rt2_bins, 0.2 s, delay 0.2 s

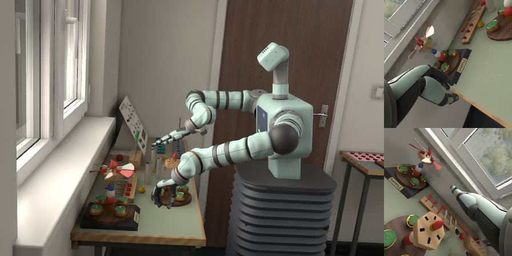R 475 63 203, 13 -1 -99, 99 1 13, 23, tips 46 87 63, 22 120 82, 4 126 89. L 499 377 113, 0 0 -100, -91 42 0, 19, tips 13 -24 105, 20 -55 105, 5 -55 105. Base. Camera 532 1634 689, -8 -97 -23, -99 6 9

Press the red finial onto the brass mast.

0 133 130 117 129 104 128 179 127 128 128 128 128 128 128 128 128 128 128 128 128 128 128 195 128 128 128 128 128 128 128 128 128 128 128 128
